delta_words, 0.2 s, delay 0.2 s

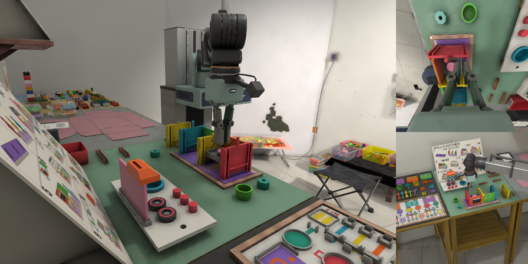R 58 168 531, -1 100 0, -82 -1 -57, 7. Camera 269, 0 28 96, 100 -1 0

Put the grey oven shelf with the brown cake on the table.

R right 2 down 21 tipaway 0 open 2
